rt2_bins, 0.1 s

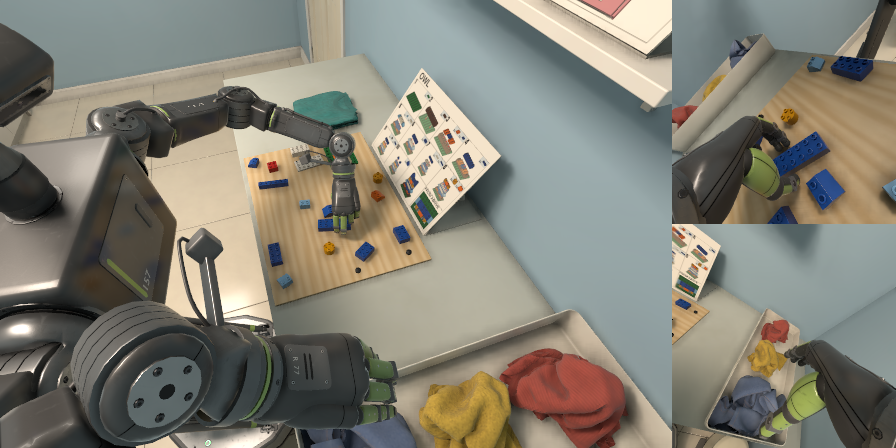R 371 -262 414, 0 0 -100, 100 0 0, 96, tips 15 -12 123, 21 106 124, 4 106 125, -13 107 122, -28 104 102. L 461 238 34, -1 0 -100, 12 99 0, 43, tips 15 -17 124, 23 -75 125, 6 -76 125, -10 -40 66, -21 -39 60. Base. Camera 377 -349 820, 7 59 -80, 99 -16 -3

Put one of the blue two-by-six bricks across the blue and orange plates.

0 128 128 128 128 128 128 0 128 128 128 128 128 128 128 128 128 128 128 128 128 128 128 128 128 127 128 128 128 140 128 128 128 128 128 128 128 128 128 128 128 128 128 128 128 128 128 128
